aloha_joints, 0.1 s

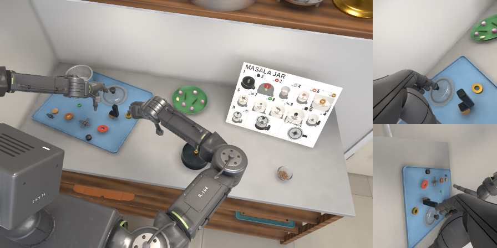R joints 80 31 -90 97 69 -46 -47, 572 -3 217, 63 -4 -77, -20 96 -21, 81, tips 13 -10 103, 18 89 104, 3 90 105, -11 90 102, -24 88 86. L joints 108 38 -135 95 59 -38 79, 608 211 181, 0 0 -100, -100 0 0, 81, tips 13 10 103, 18 -89 104, 3 -90 105, -11 -90 102, -24 -88 86. Torso joints 796. Base. Camera 13 -282 1082, 54 11 -83, 27 -96 5
[1.888, 0.664, -2.357, 1.654, 1.022, -0.664, 1.376, 1.00, 0.013, 0.010, 0.103, 0.018, -0.089, 0.104, 0.003, -0.090, 0.105, -0.011, -0.090, 0.102, -0.024, -0.088, 0.086, 1.394, 0.535, -1.565, 1.694, 1.212, -0.795, -0.821, 1.00, 0.013, -0.010, 0.103, 0.018, 0.089, 0.104, 0.003, 0.090, 0.105, -0.011, 0.090, 0.102, -0.024, 0.088, 0.086, 0.796, 0.000, 0.000, 0.000]

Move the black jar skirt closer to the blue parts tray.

[1.890, 0.665, -2.358, 1.655, 1.024, -0.665, 1.375, 1.00, 0.013, 0.010, 0.103, 0.018, -0.089, 0.104, 0.003, -0.090, 0.105, -0.011, -0.090, 0.102, -0.024, -0.088, 0.086, 1.286, 0.518, -1.466, 1.582, 1.499, -0.919, -0.564, 1.00, 0.013, -0.010, 0.103, 0.018, 0.089, 0.104, 0.003, 0.090, 0.105, -0.011, 0.090, 0.102, -0.024, 0.088, 0.086, 0.795, 0.000, 0.000, 0.000]
